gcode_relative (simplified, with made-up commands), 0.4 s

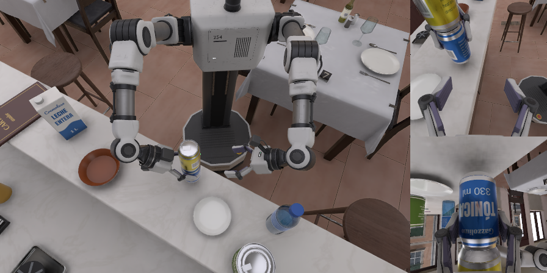R 670 -199 97, 7 81 -58, -100 9 0, 60. L 657 -72 94, -25 -80 -54, -91 38 -15, 87. Camera 964 -186 818, -49 5 -87, 8 100 1

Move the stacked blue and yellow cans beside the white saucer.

T1 G91 G1 X1.1 Y1.7 Z-0.2 A0.0 B0.0 C0.0 S50.7
T2 G91 G1 X15.9 Y-47.8 Z-28.6 A-6.2 B8.6 C9.2 S87.0
